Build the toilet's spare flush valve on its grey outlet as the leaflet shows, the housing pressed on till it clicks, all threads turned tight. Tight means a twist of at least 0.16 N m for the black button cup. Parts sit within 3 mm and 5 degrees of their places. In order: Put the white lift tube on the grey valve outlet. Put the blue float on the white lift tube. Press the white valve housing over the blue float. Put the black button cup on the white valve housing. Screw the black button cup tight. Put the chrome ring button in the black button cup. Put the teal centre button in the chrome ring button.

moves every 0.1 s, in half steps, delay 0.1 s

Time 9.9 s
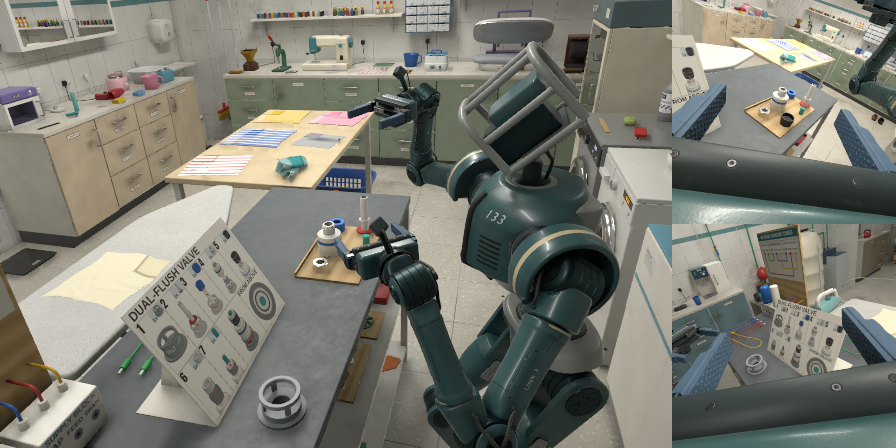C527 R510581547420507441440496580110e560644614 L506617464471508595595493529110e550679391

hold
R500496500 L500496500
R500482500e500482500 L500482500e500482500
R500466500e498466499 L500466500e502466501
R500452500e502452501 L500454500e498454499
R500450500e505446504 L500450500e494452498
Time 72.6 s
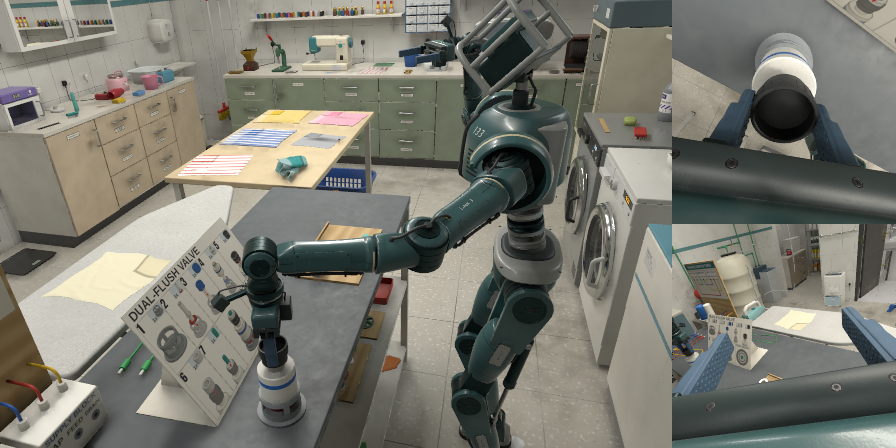C527 R550559638404507471471496596110e618622685 L458665434500600500507500600057e531614446

L497514501500612500500
L497514501499612502500
L497514501500612500500
L498514499500612500500
L498514499499612502500
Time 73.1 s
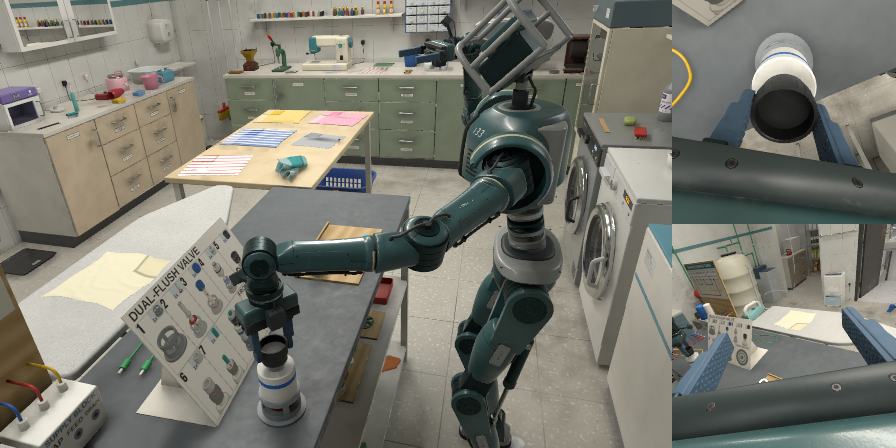C527 R549559639404507471471496596110e618622685 L458665434501600500589500546057e531614446

L500514500499612502500
L500514500500612500500
L499514497500612500500
L499514497500612500500
L501514498499612502500
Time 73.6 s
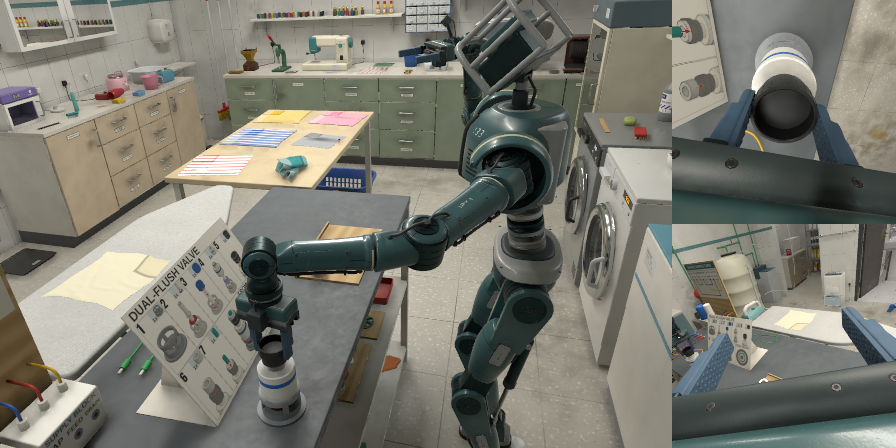C527 R549559639404507471471496596110e619622685 L458665434501600500585499448057e531613446

L501514498499586502500
L501514498500544500500
hold
hold
hold
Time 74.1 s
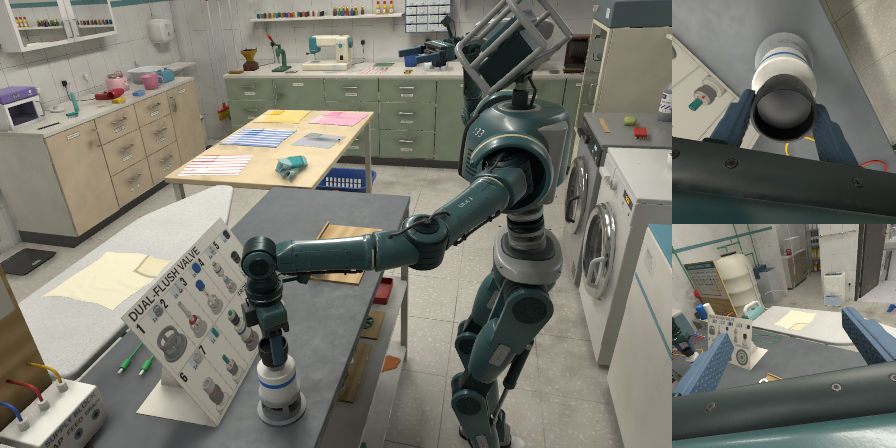C527 R549560639404507471471496596110e619622685 L457665434500600499540499409057e531613446

L501514496500500500515
hold
hold
hold
L499496502499474502500
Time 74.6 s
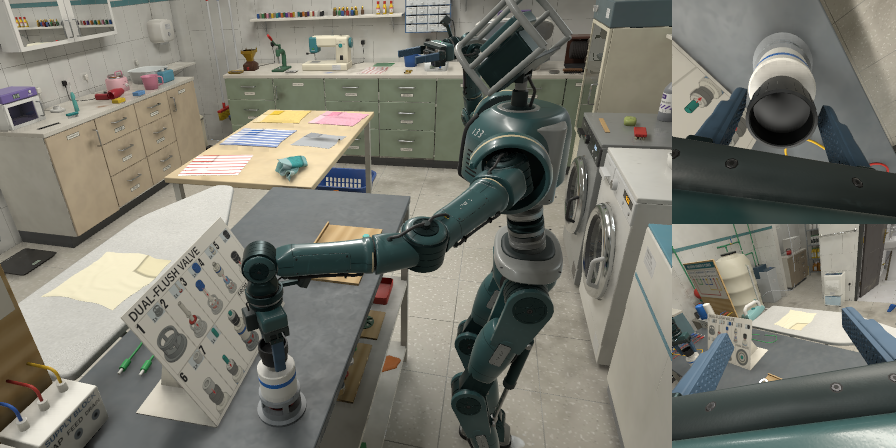C527 R549559638404507471471496596110e619622685 L458667434501600499540499409072e531613446

L499494502500430500500
L499492502500400500500
L499492504500390500500
L501494503502388501500
L499498502502388501500
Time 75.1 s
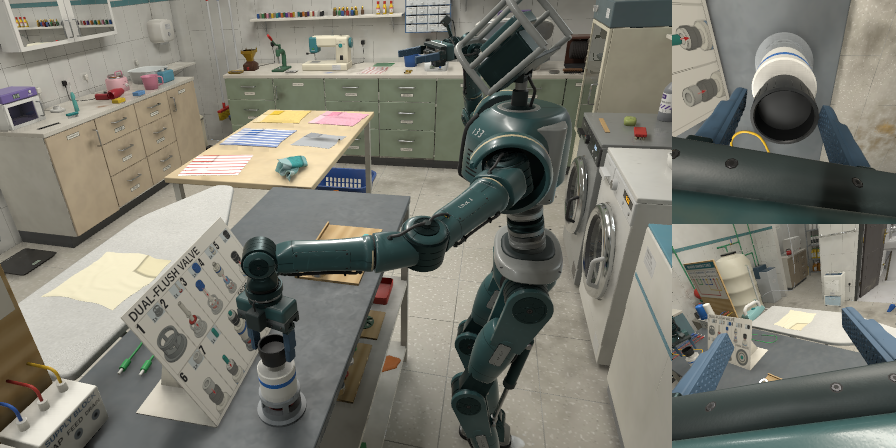C527 R549559638404507471471496596110e619622685 L457665434500600499592499460072e531613446

L500500500500388500500
L500500500500388500500
L500500500500388500500
L500500500500388500500
L500502500500388500500
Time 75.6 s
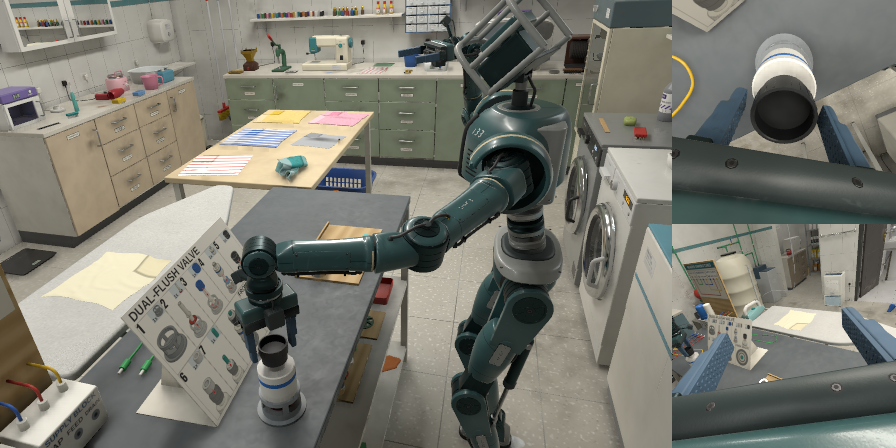C527 R549559638404507471471496596110e619622685 L458665434501600499581500559072e531614446

L500500500499388502500
L500500500499388502500
L500500500500390500500
L500502500502388501500
L500500500502388501500
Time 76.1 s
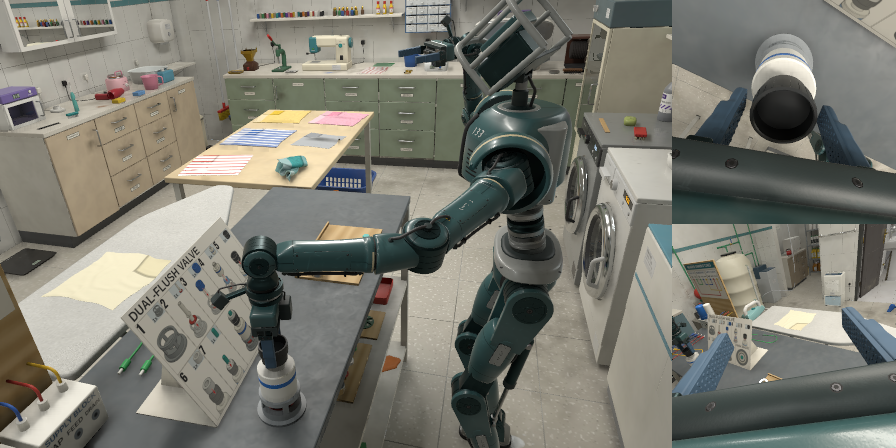C527 R549559638404507471471496596110e619622685 L458665434500600499491501600072e531614446

L500500500500388500500
L500500500500388500500
L500500500500388500500e499510504
L500500500500388500500
L502502501500388500500
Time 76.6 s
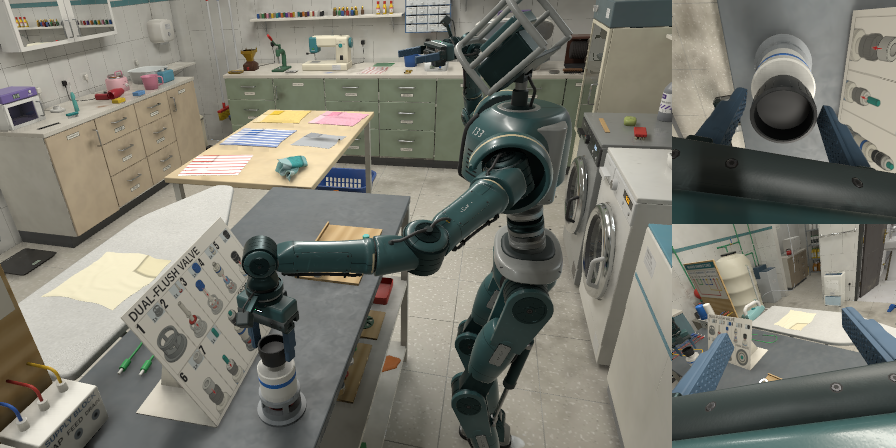C527 R549559638404507471471496596110e619622685 L458665434500600499409500542072e531616446

L500500500500390500500
L500500500502414501460
L499502502502458501460
L500502500500488500460
L500500500500498500460
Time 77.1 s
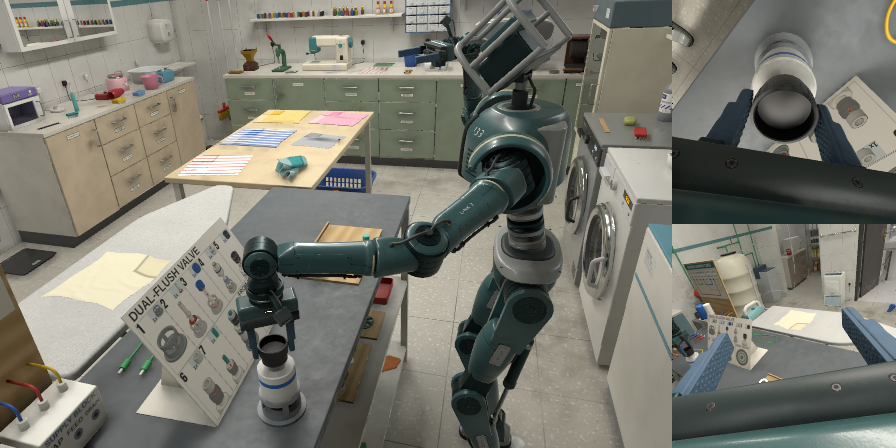C527 R549559638404507471471496596110e618622685 L458665434500600499404500473057e531617446

L500500500500500500490
L500500500500502500490
L500502500500526500490
L500506500500570500500
L500510500498600499500
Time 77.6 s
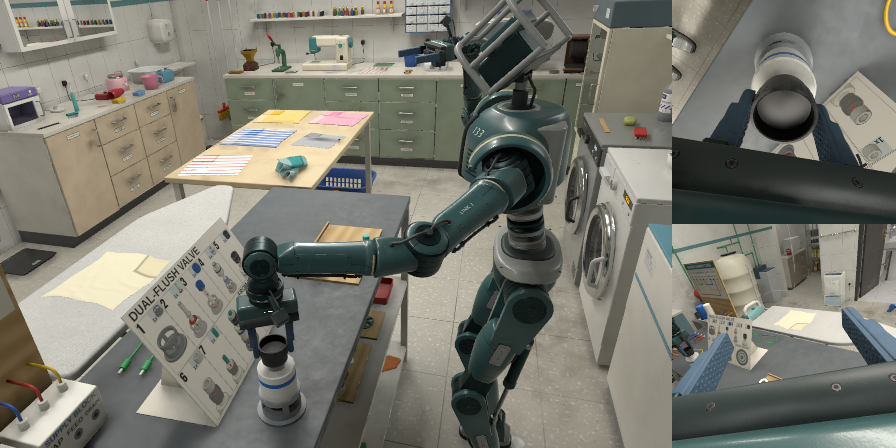C527 R549559638404507471471496596110e618622685 L458665434500600500401500487056e531617447

L500512500498612499500
L498514499498614499500
L498516499498614499500
L498516499498614499500
L498516499498614499500
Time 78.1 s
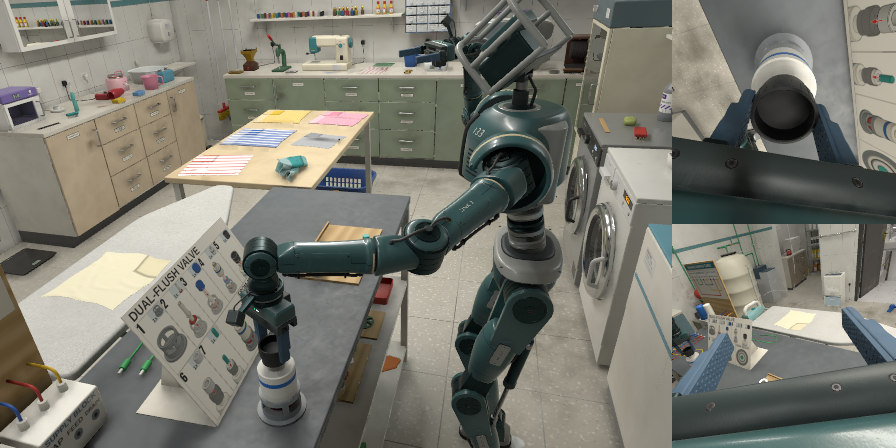C527 R550559639404507471471496596110e618622685 L458665434500600500437500578056e531616447

L498518499498614499500
L498518499498614499500
L498518499498614499500
L497520501498614499500
L497520501497614501500
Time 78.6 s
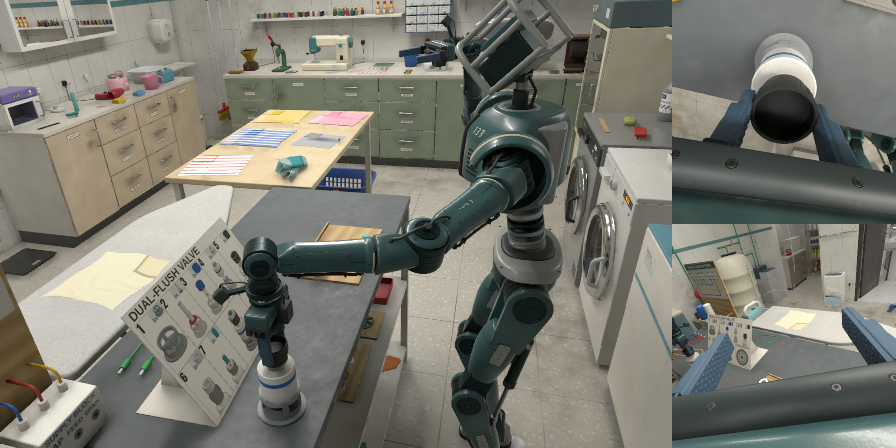C527 R550560639404507471471496596110e618623684 L458665434500600500536500593056e531615446

L497522501497614501500
L498522499498614499500
L498522499498614499500
L497524501498614499500
L497524501498614499500
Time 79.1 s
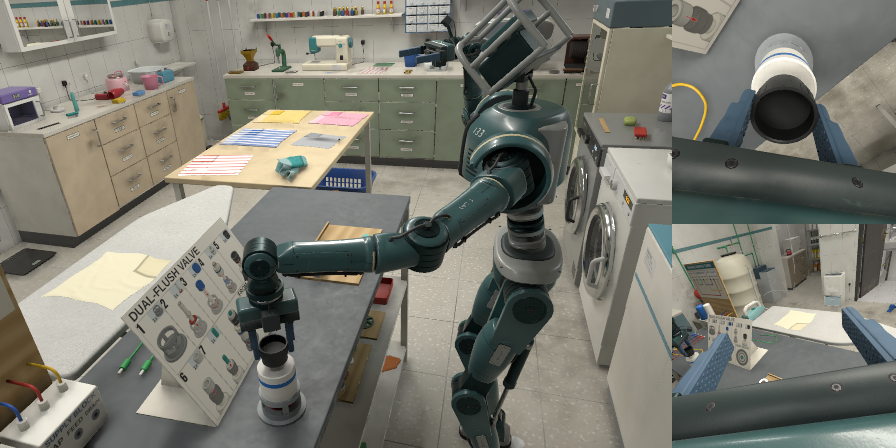C527 R550560639404507471471496596110e618623685 L458665434500600500599500516056e531614446

L497524501498604499500
L500524500500586500500
L500524500500566500500
L500524500500550500500
L499524497500534500500
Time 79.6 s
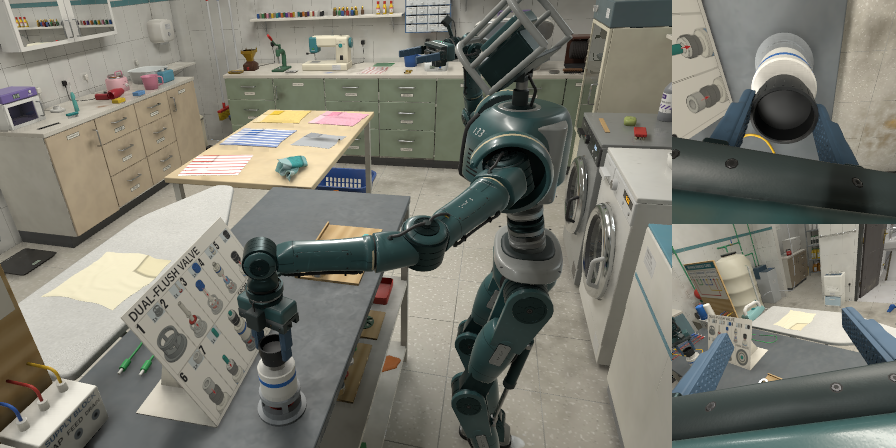C527 R550560639404507471471496596110e618622685 L458665435500600500581499442056e531614446

L499524497500518500500
hold
hold
L499518496
L499512496
L499506496
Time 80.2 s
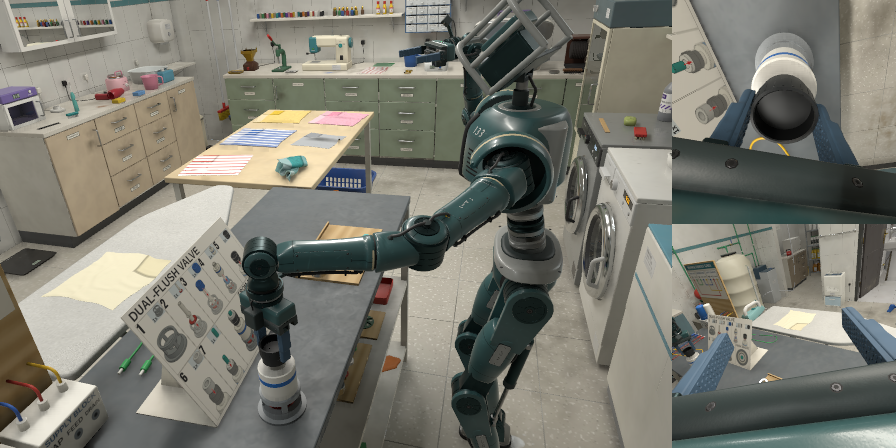C527 R550560639404507471471496596110e618622685 L458665435500600500575499434056e531614446

L499500497500500500523
L499498497
hold
hold
hold
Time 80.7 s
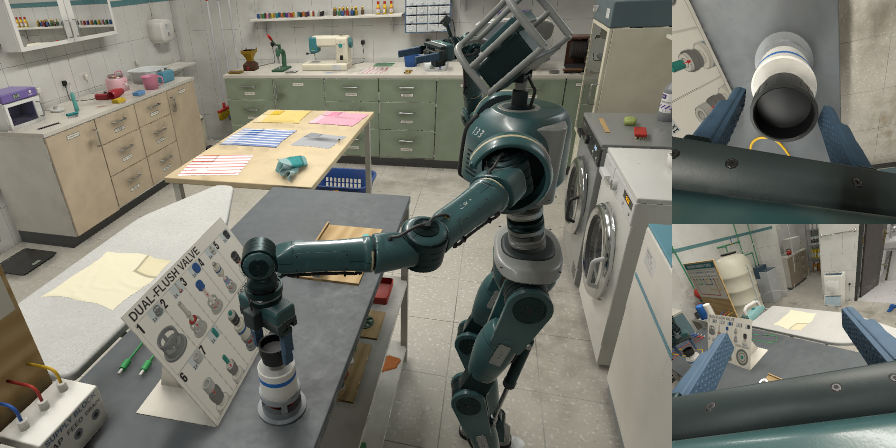C527 R549559638404507471471496596110e619622685 L457665434500600500575499433079e531613446

hold
L500498500
L502478501
L503458505
L506454527500488500500
L509464557503476497500
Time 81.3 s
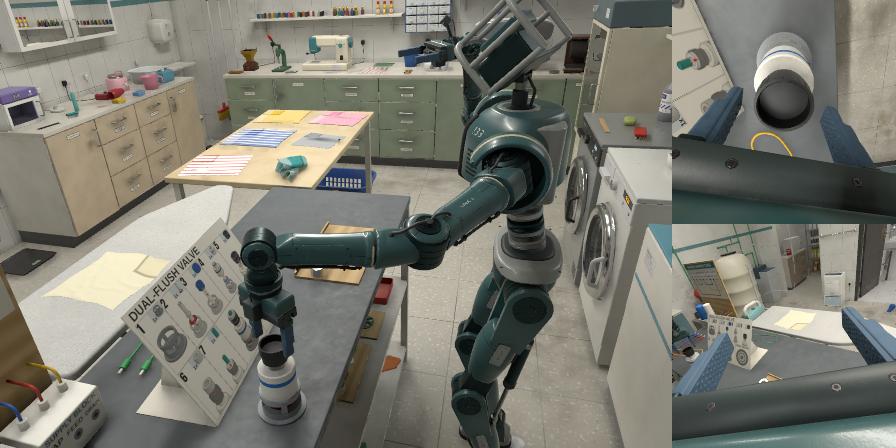C527 R549559638404507471471496596110e619622685 L458659435500600500575499434079e531612445

L513490584506466496500
L513514601508458496500
L516526606509454497500
L515528608509454497500
L515528608509456497500
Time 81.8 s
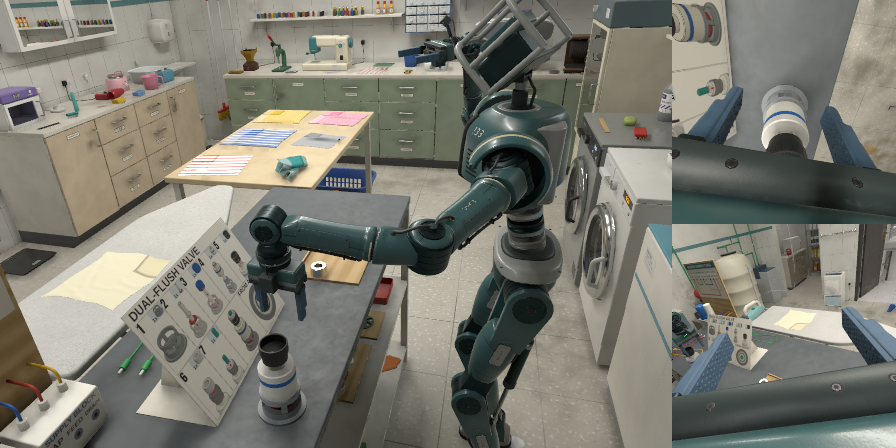C527 R549559638404507471471496596110e619622685 L462660460502600505594500465079e533614444

L515528610509456497500
L515526610511454499500
L515526610511454499500
L514526607511454499500
L514528607508454501500
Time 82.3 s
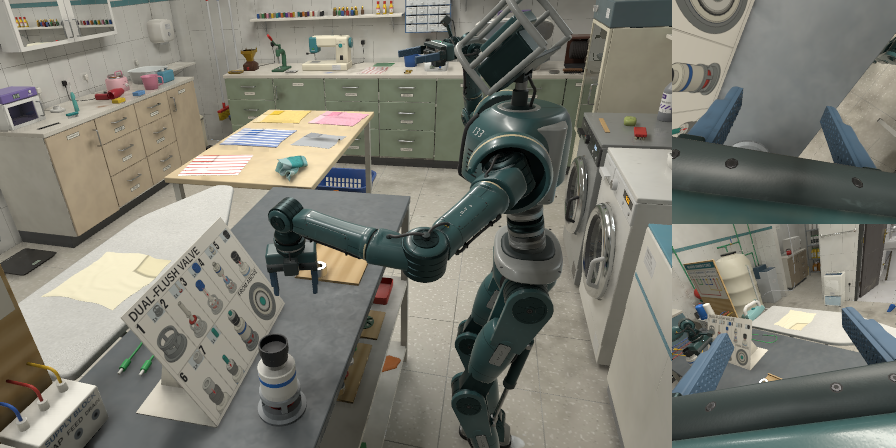C527 R549559638404507471471496596110e618622685 L466667489499599514600500506079e532619446

L514528607508454502500
L514528607510456503500
L512528605510456503500
L512532605508454502492
L512532605507454504500
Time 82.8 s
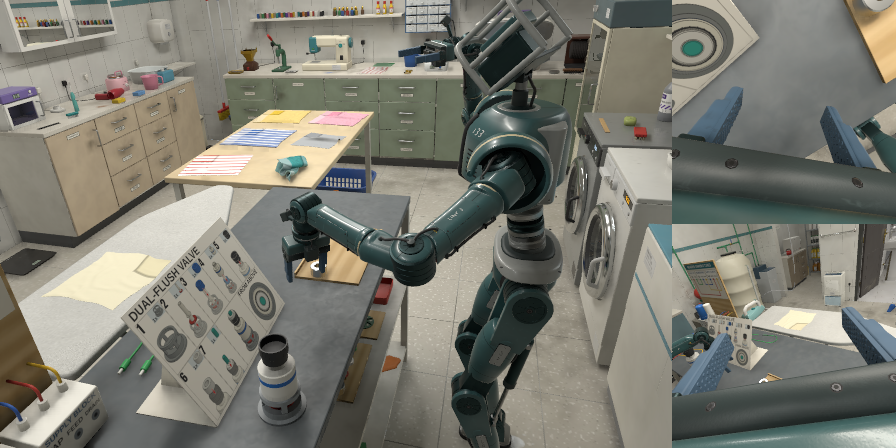C527 R549559638404507471471496596110e618622685 L469675517490598519589500546079e528626454

L512534605507456504500
L511536602507456504500
L512536600506456506500
L511536596506458506500
L511534588506462506500
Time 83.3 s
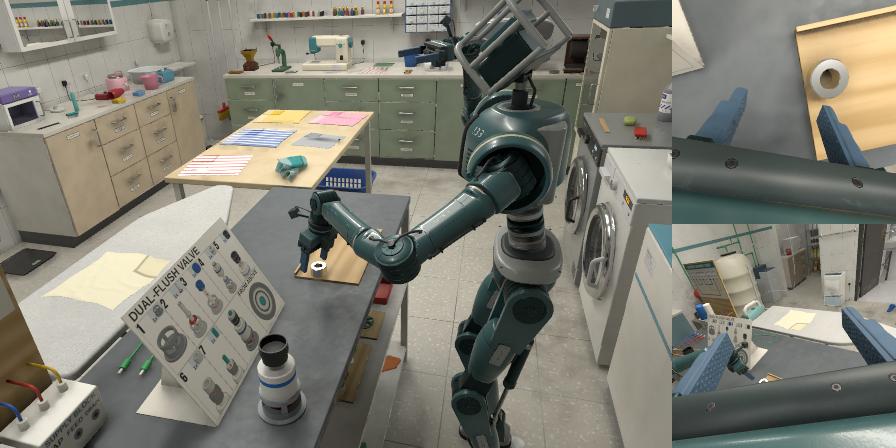C527 R549559638404507471471496596110e618622685 L473684545478596518563500577071e522636469

L509528568504470506500
L506518546503478503500
L503510522
hold
L500500500
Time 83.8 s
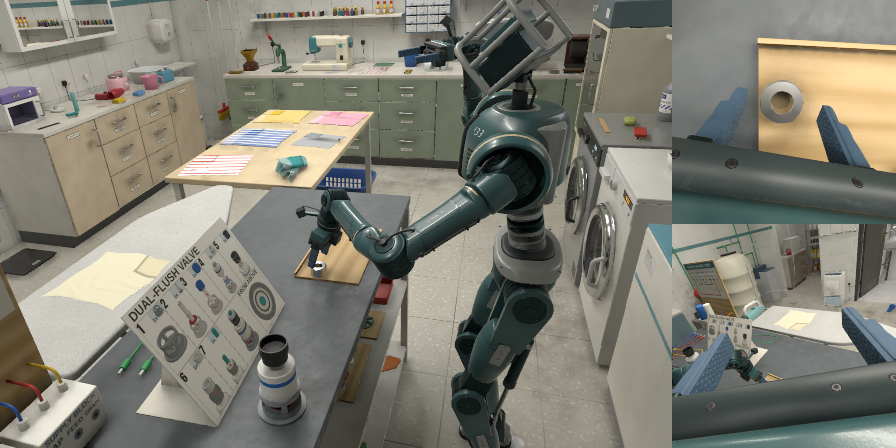C527 R549559638404507471471496596110e619622685 L474690559472595515546500589071e521641482

L500500500500500500500
L500502500
L496514501
L493526502498502499500
L495530503
L499526502
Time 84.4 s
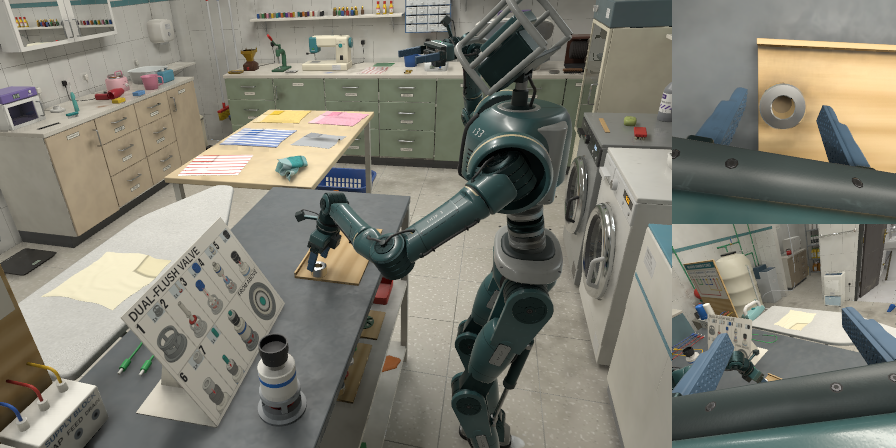C527 R549559638404507471471496596110e618622685 L474693559472595515547500588071e521642483

L500516500
hold
hold
hold
L500500500500500500460
L501500498500500500460
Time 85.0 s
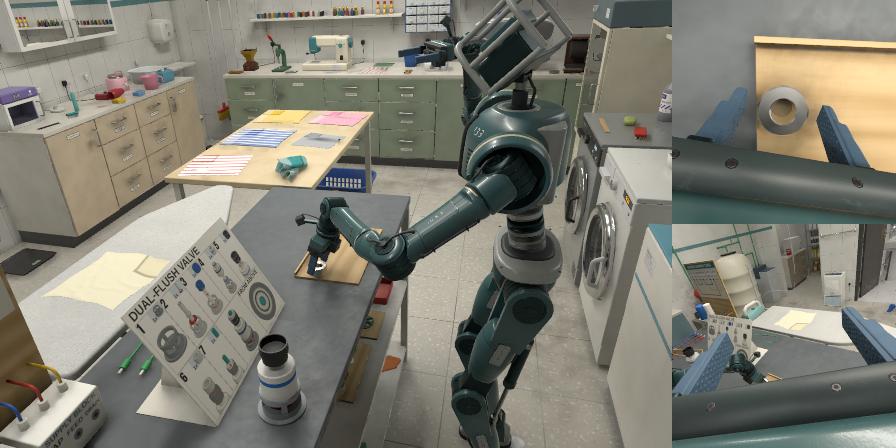C527 R549559638404507471471496596110e618622685 L474696559472595515547500588071e522643484

L500500500500500500460
L500500500500500500460
L500500500500500500460
L500500500500500500490
L499490496500498500490
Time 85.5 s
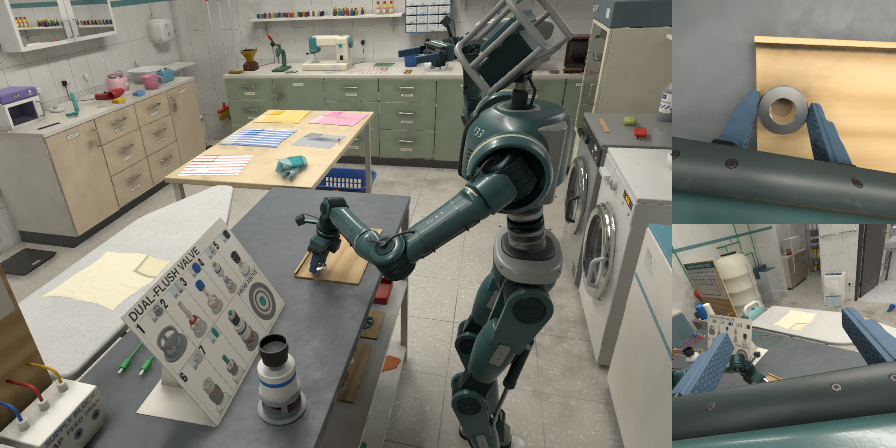C527 R549559638404507471471496596110e618622685 L474696559472595515547500588048e522643484

L499470491500498500490
L497456472500494500500
L493452439500490500500
L490452415500486500500
L489454404501484498500
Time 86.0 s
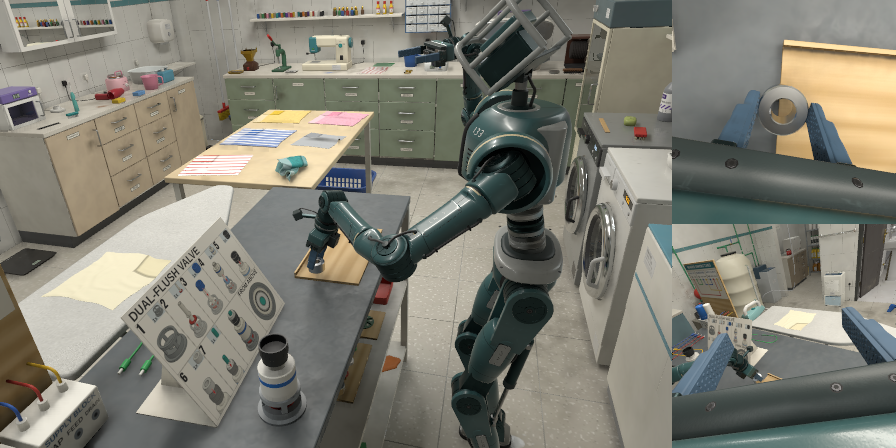C527 R549559638404507471471496596110e618622685 L472687550471595513542500591048e521640478

L490456402501482498500
L488456401498482499500
L488456401498482499500
L490456402500482500500
L490456402500484500500
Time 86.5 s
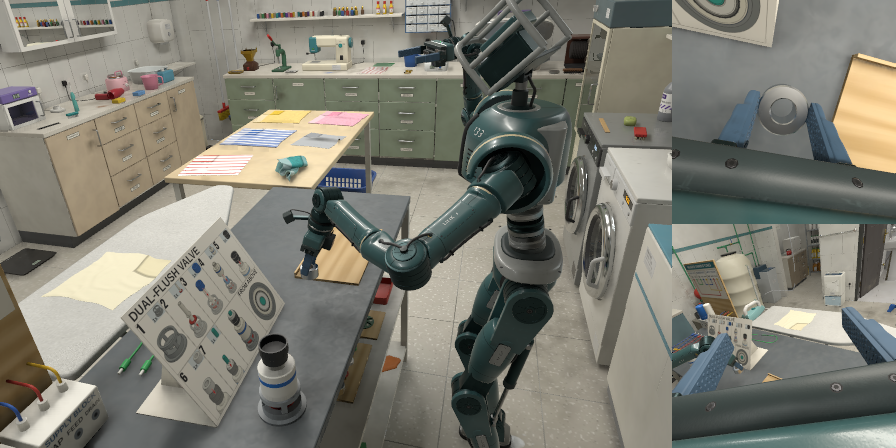C527 R549559638404507471471496596110e618622685 L469674523470595508526500597048e527633459

L490456402498484499500
L488454401498482499500
L488456401500482500500
L488456401500482500500
L490458402500482500500
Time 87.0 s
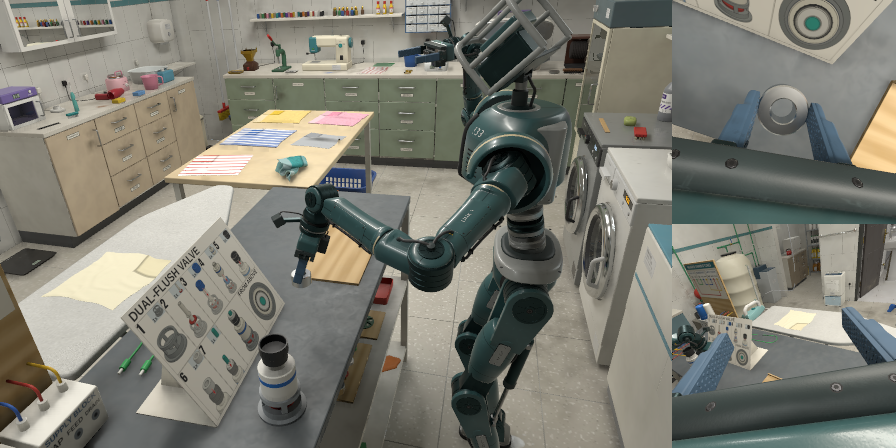C527 R549559638404507471471496596110e618622685 L466663497469595503511501599048e535624445

L490460402500482500500
L489464398500484500500
L490468396498482499500
L488474395498482499500
L488482395498482499500
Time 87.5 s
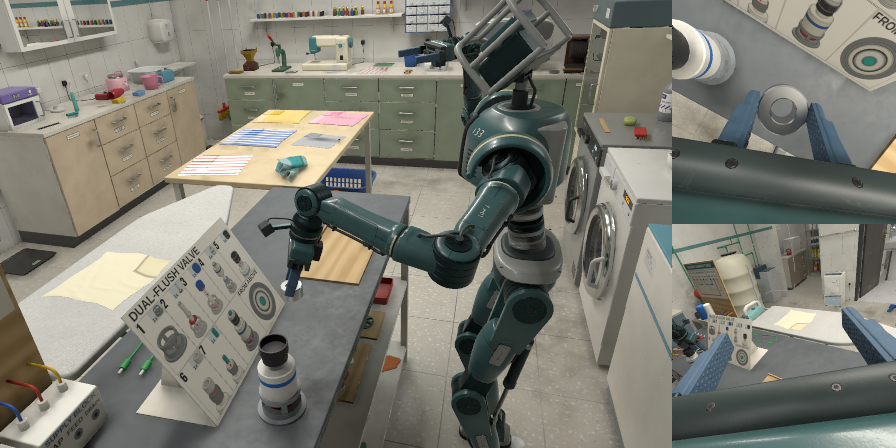C527 R549559638404507471471496596110e618622685 L463653470469595497494501600048e543616436

L488488393499482502500
L490492394499482502500
L491498398500484500500
L492502415498486499500
L493504439498490499500
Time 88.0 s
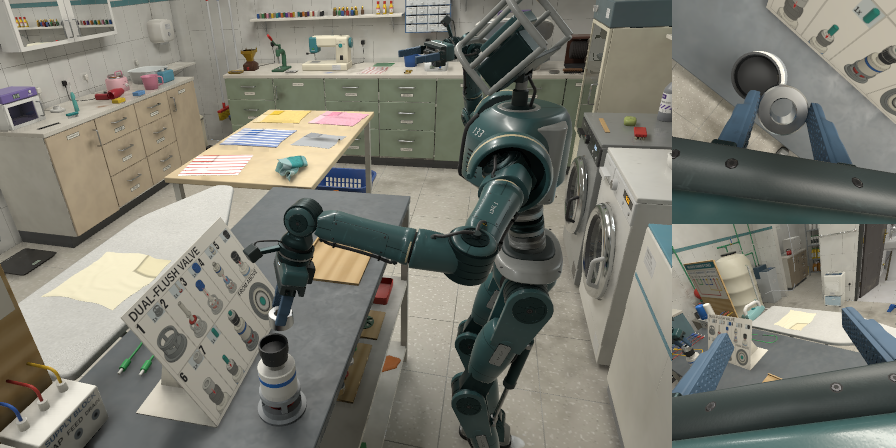C527 R549559638404507471471496596110e618622685 L460650442470595493478501598048e549612432

L495502463497494501500
hold
L501500498500498500500
hold
hold
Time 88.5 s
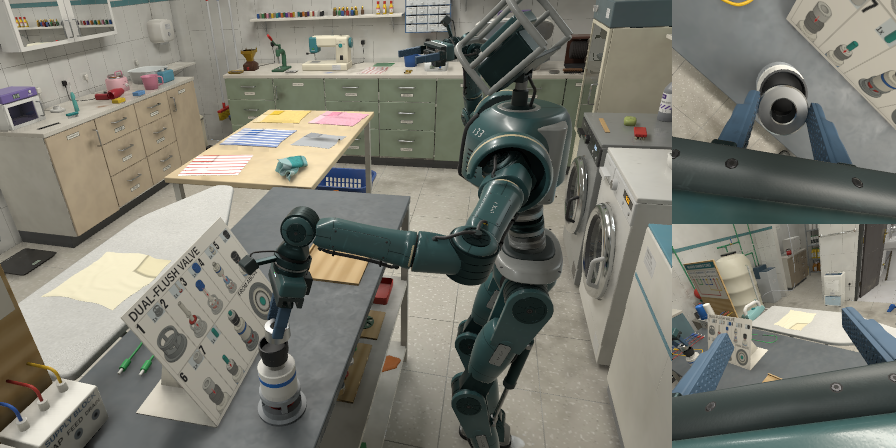C527 R549559638404507471471496596110e618622685 L460651435470595490474502597048e549612432

L490510499502500501500
L482520496
L484526497502502501500
L492528498
L498526499
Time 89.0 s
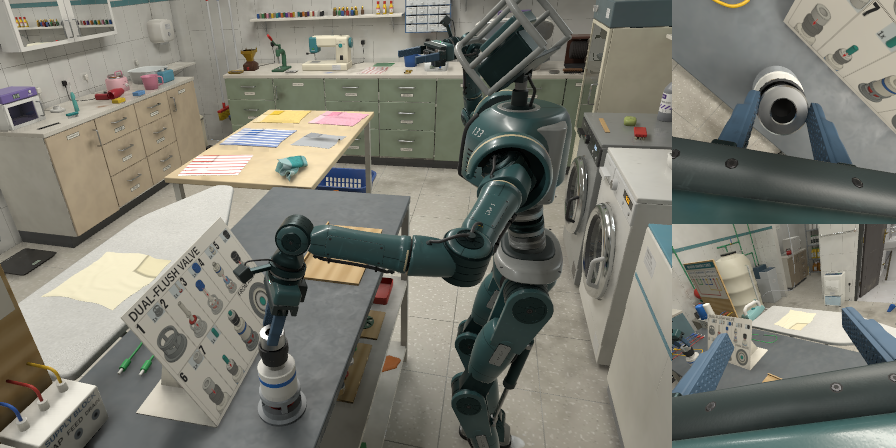C527 R549560638404507471471496596110e618622685 L457655435470595492475500597048e547614433

L500520500
L500512500
hold
hold
L502500501500500500523
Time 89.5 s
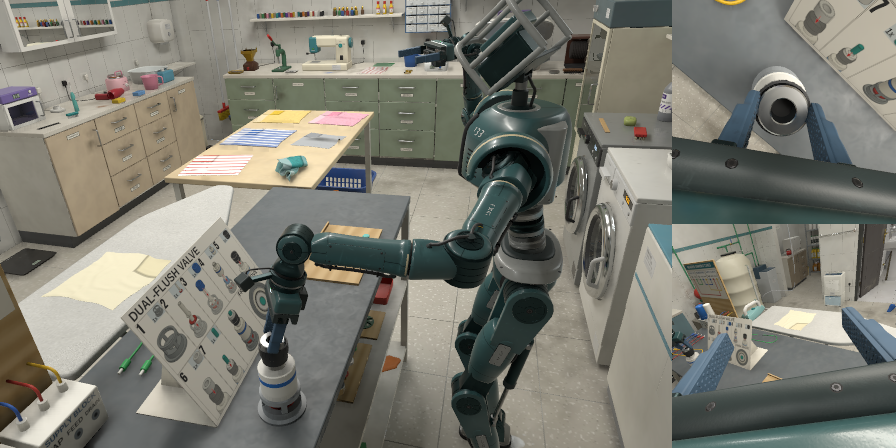C527 R549559638404507471471496596110e618622685 L457659435469595492475500597048e547614433

hold
L500500500
hold
hold
hold
L499496502
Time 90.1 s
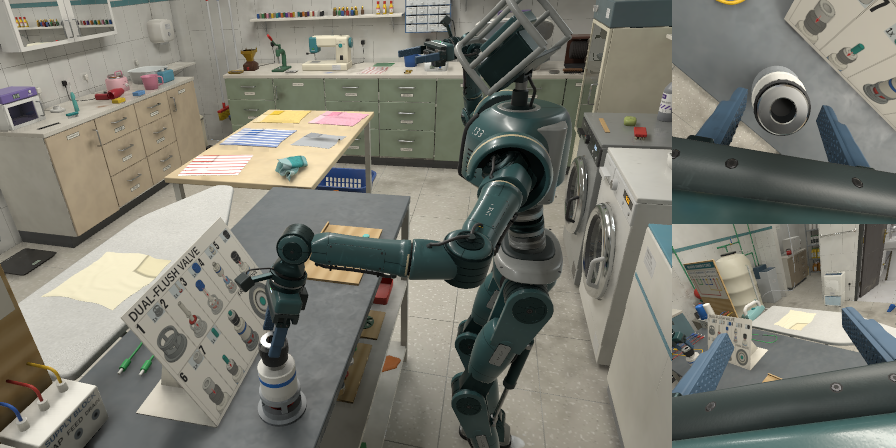C527 R549559638404507471471496596110e618622685 L457659435469595492475500597071e548614433

L501478504
L506462514500502500500
L516468547500510500500
L527486580500518500500
L533506599500520500500
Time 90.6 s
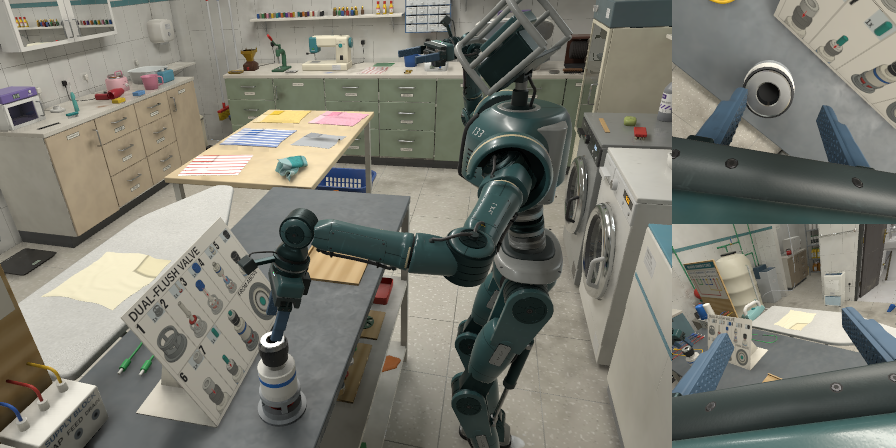C527 R549559638404507471471496596110e618622685 L459653442469595493480500598071e548613432

L534516603500520500500
L535520606500522500500
L535520606503524499500
L535520606503522499500
L535522606500522500500
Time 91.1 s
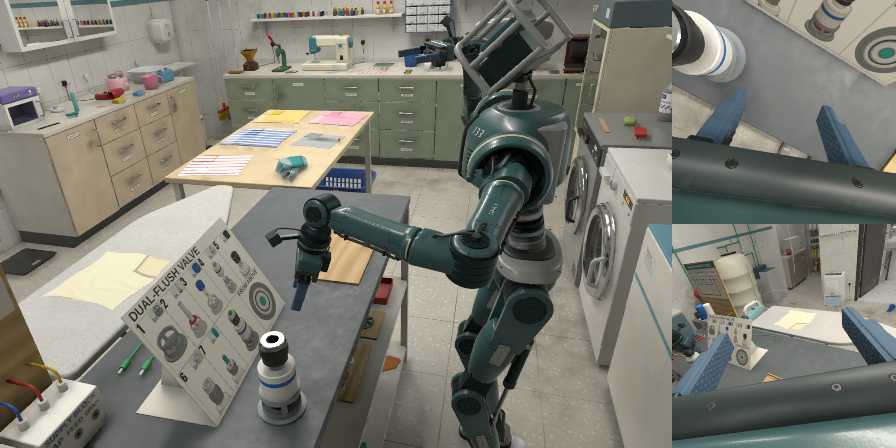C527 R549559638404507471471496596110e618622685 L469657470468595500500500600071e550614431

L537522607500522500500
L537520607501522498500e472520520
L535520606501522498500
L534520608500522500500
L537520607502522501500
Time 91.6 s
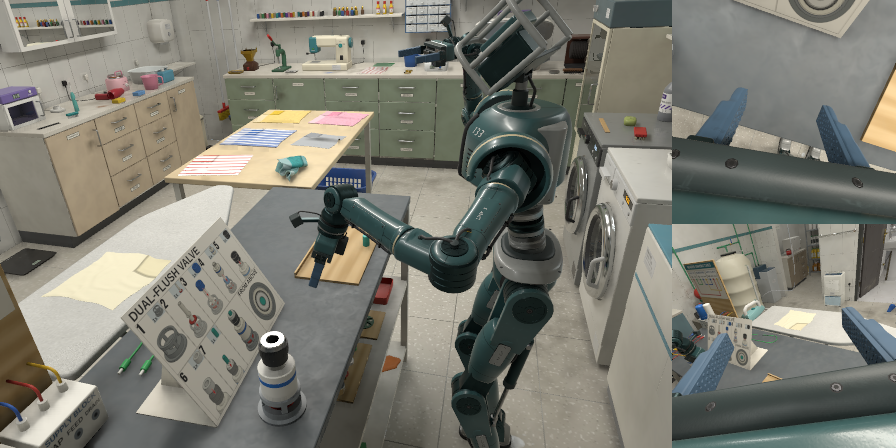C527 R549559638404507471471496596110e618622685 L478663498469595506520500598071e543619437

L535520606502522501500
L535520606500522500500
L537520607500522500500
L537520607500522500500
L538522605500522500500
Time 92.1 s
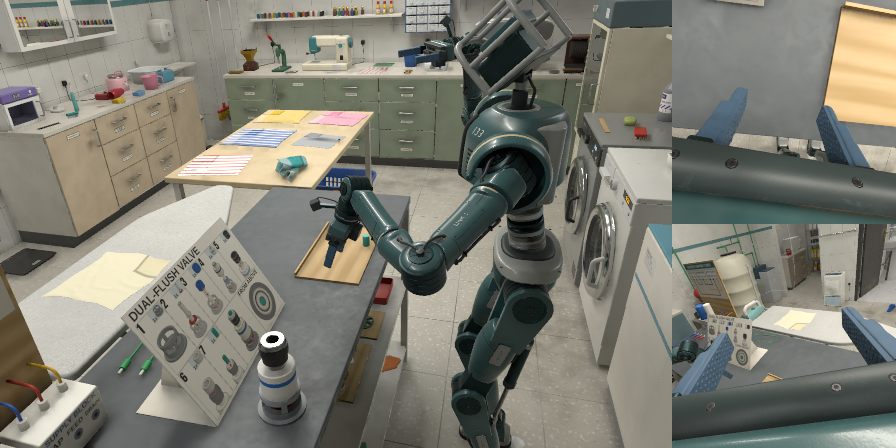C527 R549559638404507471471496596110e618622685 L488668527471595513540500592071e532629450

L536522604500524500500
L536524604501522498474
L536524604501522498500
L538524605500522500500
L538526605500522500500
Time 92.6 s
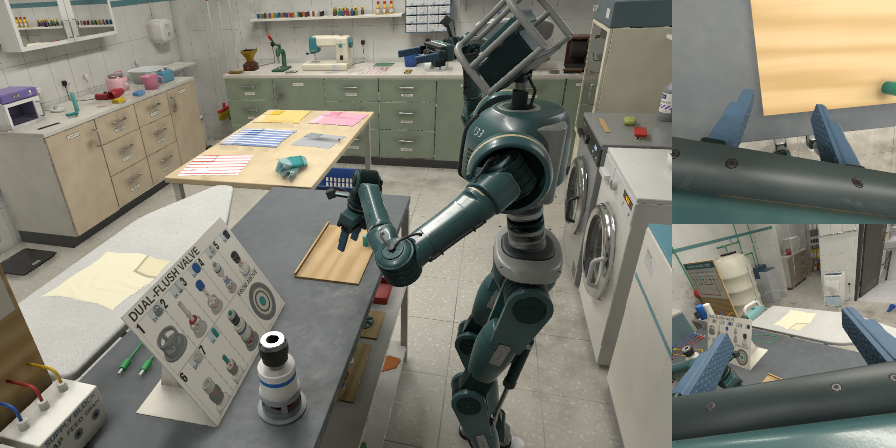C527 R549559638404507471471496596110e618622685 L498674555475595518558500582054e523638471

L538528605502522501500
L536530602502522501500
L537530600500520500500
L536528598500520500500
L533526593502520501500
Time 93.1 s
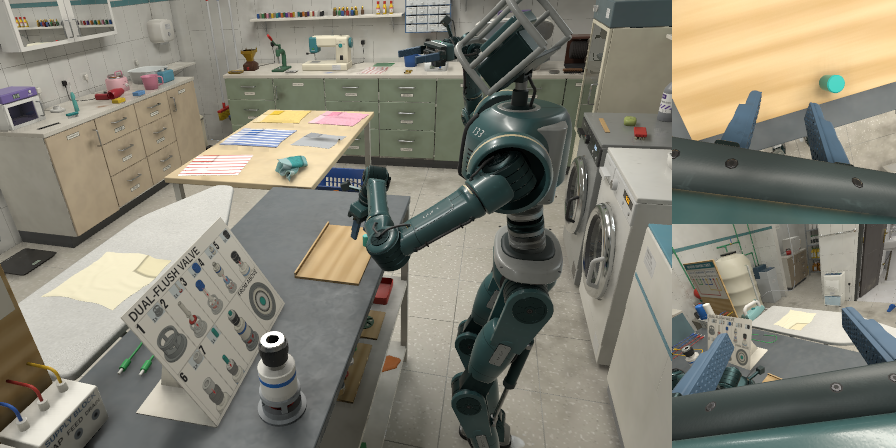C527 R549559638404507471471496596110e618622685 L508682582479595523573500569045e520644494

L525522571502516501500
L518516548500510500500
L507508523
hold
L500498500502500501500
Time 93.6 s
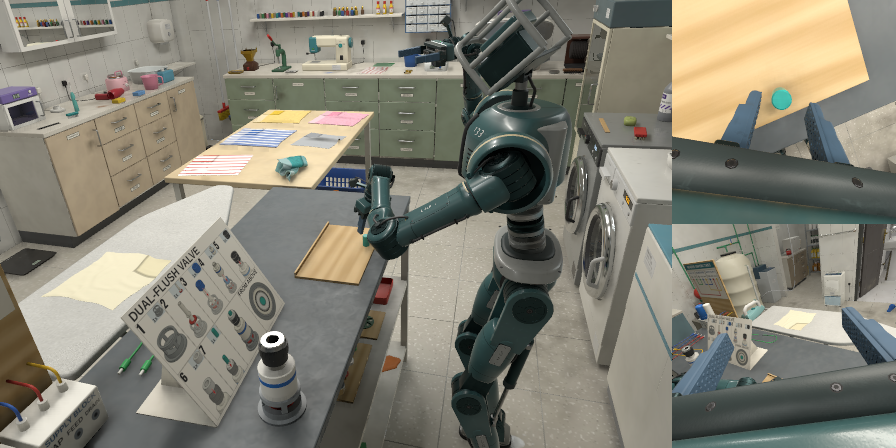C527 R549559638404507471471496596110e618622685 L513687596481595525579500561045e522645509

hold
L500502500
L495516503
L492528506
L494532504
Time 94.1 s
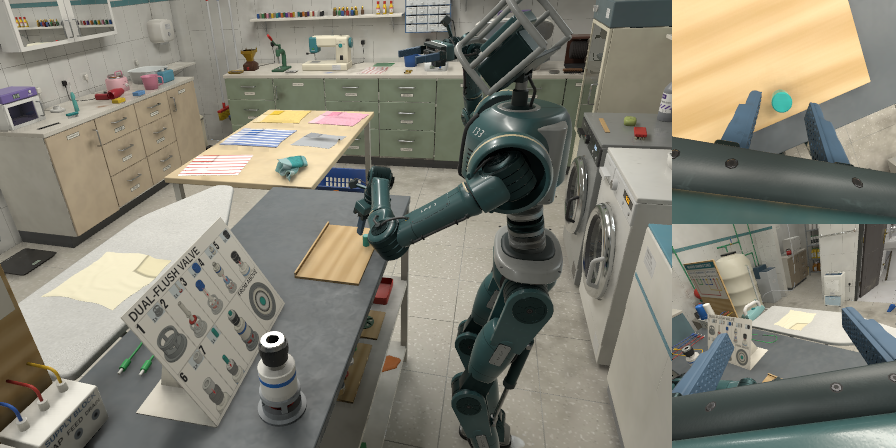C527 R549559638404507471471496596110e618622685 L513689597481595525579500561045e522646509

L497530501
L500518500
hold
hold
L500500500500500500460
L500500500500500500460
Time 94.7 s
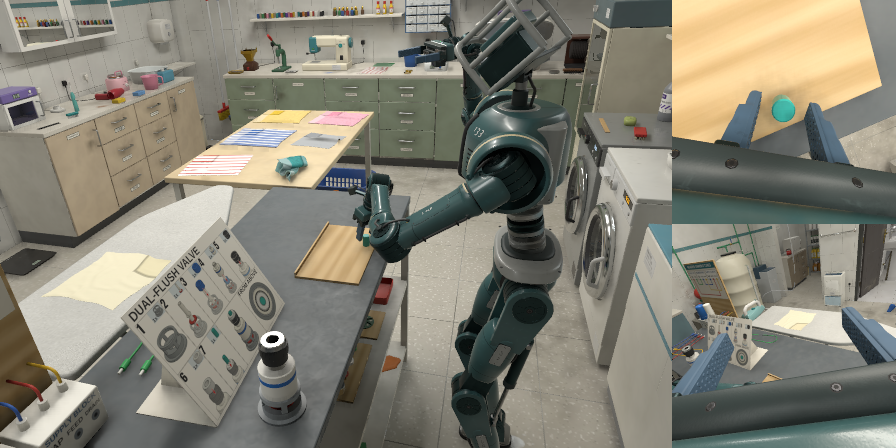C527 R549559638404507471471496596110e618622685 L512693597481595525579500561045e523647509

L500500500500500500460
L500500500500500500464
hold
hold
L500496500
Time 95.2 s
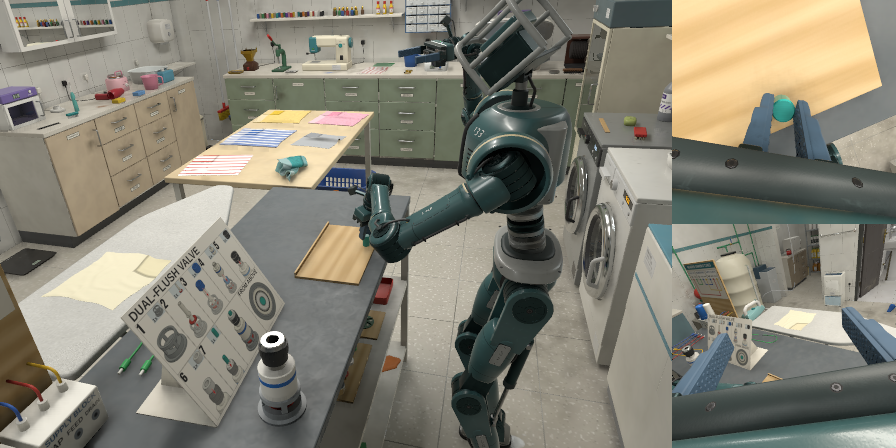C527 R549559638404507471471496596110e618622685 L512694597481595525579500561021e523647509

L496480492500498500500
L492460480500496500500
L481456448500490500500
L472460417501484498500
L466462403501480498500
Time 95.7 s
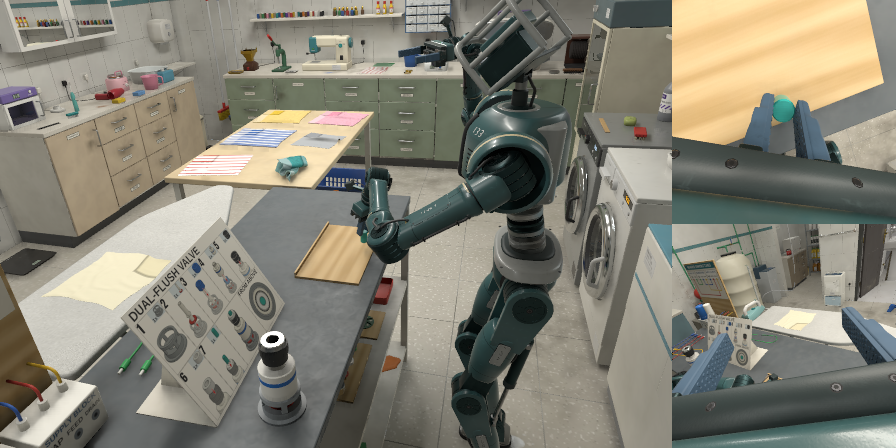C527 R549560639404507471471496596110e618622685 L509686590480595525576500565021e521645505

L466462398500478500500
L464464398498478499500
L464464398498478499500
L464464398498478499500
L464464396500478500500
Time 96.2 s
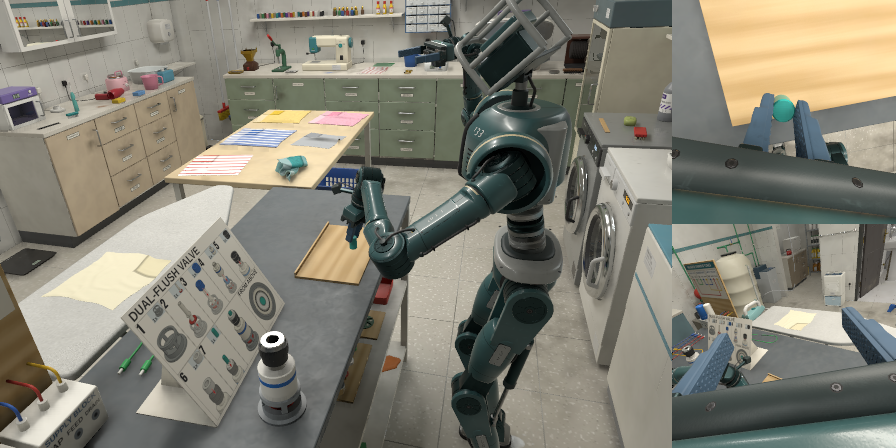C527 R549559638404507471471496596110e618623685 L500676562475595520562499579021e521641481

L464464396500478500500
L464464398498478499500
L464464398498478499500
L464464398500478500500
L466464397500478500500
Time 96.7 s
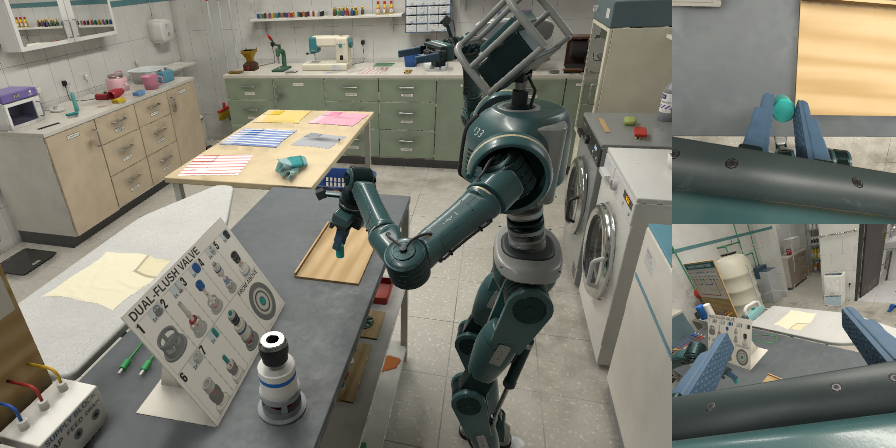C527 R549559638404507471471496596110e618623685 L490666535472595514544500590021e526633460

L466462397500480500500
L464462398498480499500
L464464398498478499500
L464464396500478500500
L465464394500478500500
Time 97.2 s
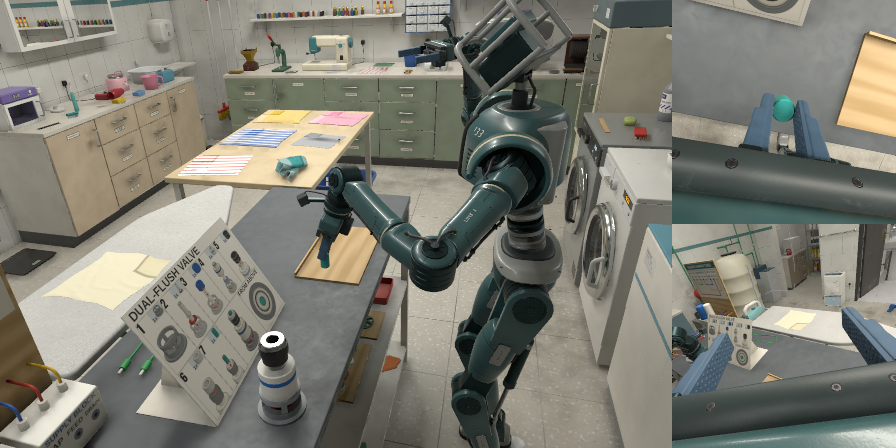C527 R549559638404507471471496596110e618622685 L480656507470595508526500597021e536623444

L467468395500478500500
L464472396498478499500
L465476394498478499500
L463478393499478502500
L464484392499478502500
